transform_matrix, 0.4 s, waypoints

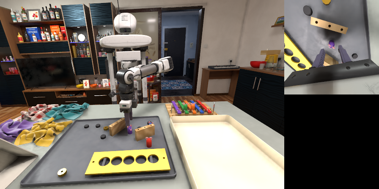R 752 -91 78, 0 0 -100, -93 37 0, 44. Base. Camera 1324 -145 411, -92 21 -33, 23 97 -4
matrix: -0.369 -0.930 0.000 0.752 -0.930 0.369 -0.001 -0.091 0.000 -0.001 -1.000 0.078; gripper: 0.044
base: 0.000 0.000 0.000

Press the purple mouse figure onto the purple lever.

matrix: -0.351 -0.936 0.001 0.752 -0.936 0.351 0.000 -0.091 0.000 -0.001 -1.000 0.066
